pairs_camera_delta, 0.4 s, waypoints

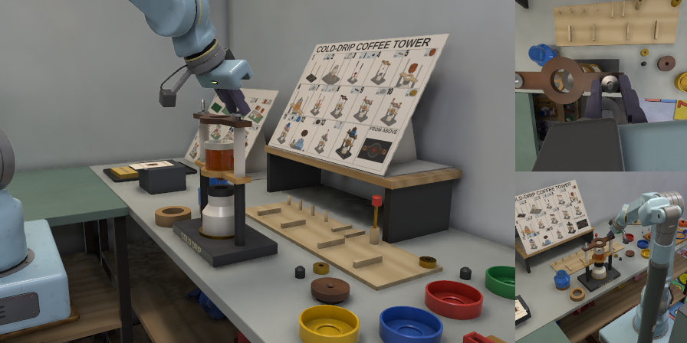R -44 -116 825, 43 72 54, 65 17 -74, 23. Camera 1146, 0 -98 -21

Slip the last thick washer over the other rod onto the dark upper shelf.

position x=+0 y=+9 z=+2 rotation rx=+0.0 ry=+0.0 rz=+0.0 grip=-6
